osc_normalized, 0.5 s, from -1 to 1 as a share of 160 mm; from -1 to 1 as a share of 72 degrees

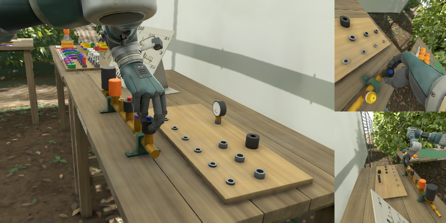R 436 -221 103, -1 0 -100, 18 -98 0, 26, tips 15 26 124, 24 66 125, 6 67 125, -10 41 58, -21 40 52. Base. Camera 143 -802 369, 48 81 -34, 87 -49 4

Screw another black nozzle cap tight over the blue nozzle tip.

[0.002, -0.004, -0.002, -0.010, -0.005, -0.828, 0.78, 0.000, 0.000, 0.000, 0.000, 0.000, 0.000, 0.000, 0.000, 0.000, 0.001, 0.012, -0.012, -0.003, 0.008, -0.008, 0.000, 0.000, 0.000]
